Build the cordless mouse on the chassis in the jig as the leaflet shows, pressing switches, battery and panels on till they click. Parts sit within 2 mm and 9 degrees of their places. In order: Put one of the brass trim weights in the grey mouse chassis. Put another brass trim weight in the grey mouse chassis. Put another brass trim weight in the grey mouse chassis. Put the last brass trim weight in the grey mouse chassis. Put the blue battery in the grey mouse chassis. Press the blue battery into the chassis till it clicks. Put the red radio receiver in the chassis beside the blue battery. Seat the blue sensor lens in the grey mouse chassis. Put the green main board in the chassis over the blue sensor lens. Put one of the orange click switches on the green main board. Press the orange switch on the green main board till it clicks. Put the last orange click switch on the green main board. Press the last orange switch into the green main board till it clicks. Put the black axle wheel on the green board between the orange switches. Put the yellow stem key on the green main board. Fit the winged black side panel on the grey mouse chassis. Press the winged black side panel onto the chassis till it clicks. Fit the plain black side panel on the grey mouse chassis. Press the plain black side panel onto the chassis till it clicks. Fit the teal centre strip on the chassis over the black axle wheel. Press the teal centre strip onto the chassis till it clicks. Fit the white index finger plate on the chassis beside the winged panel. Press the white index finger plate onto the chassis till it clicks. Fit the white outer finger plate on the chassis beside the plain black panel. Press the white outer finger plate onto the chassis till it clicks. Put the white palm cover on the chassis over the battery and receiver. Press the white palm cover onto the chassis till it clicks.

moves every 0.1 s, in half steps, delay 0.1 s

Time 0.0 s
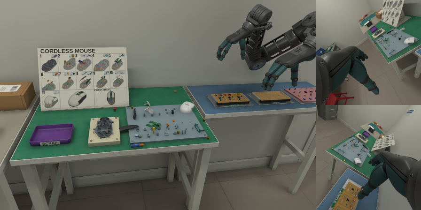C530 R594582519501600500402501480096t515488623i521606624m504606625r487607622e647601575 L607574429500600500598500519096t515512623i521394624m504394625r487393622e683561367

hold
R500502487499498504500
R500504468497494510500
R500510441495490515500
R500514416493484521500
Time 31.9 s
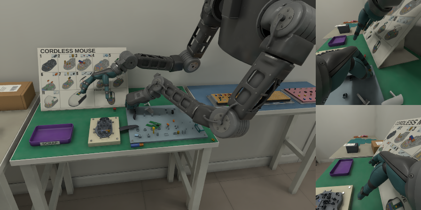C530 R434622485481580443402487515096t515488623i521606624m504606625r487607622e547599552 L474642494483587547597506523001t515465625i516441626m507457574r490460566e561599404

Lt500498500i500503500
Lt501495498i501505498m500500499r500500499
Lm500500497r500500497
Lt500492498i501507498
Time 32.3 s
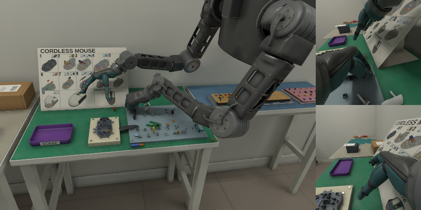C530 R434622485481580443402487515096t515488623i521606624m504606625r487607622e547599552 L474642494483587547597506523000t515464625i516442626m507457574r490460566e561599404

Lt500493498m500500497r500500497
hold
Lm500500497r500499498
hold
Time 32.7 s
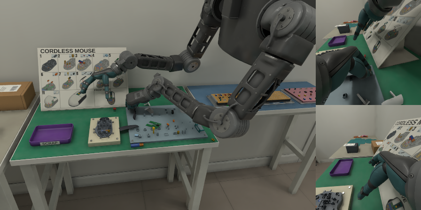C530 R434621485481580443402487515096t515488623i521606624m504606625r487607622e547599552 L474642494483587547597506523000t515463625i516443626m507457570r490460562e561599404

L500498500
L502484501
L499468496500498500500
L487448469498486499500
L470440434496474499500e494496479
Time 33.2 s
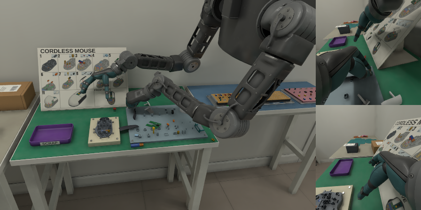C530 R434622485481580443402487515096t515488623i521606624m504606625r487607622e547599552 L475639494483587547597506524000t515463625i516443626m507457568r490459561e561599404

L458450407498472499500e494494467
L449468394498476499500e495492456
L447484389500478500500e495492455
L447490389500480500500e495490455
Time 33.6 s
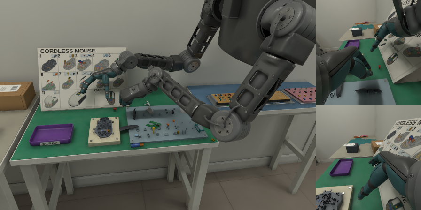C530 R434621485481580443402487515096t515488623i521606624m504606625r487607622e547599552 L468630480476587543592506538000t515463625i516443626m507457568r490459561e561598398

L447500389500480500500e497490457
L447504389500480500500e497488461
L446516391500478500500e498490468
L449522396499476502500e498492479
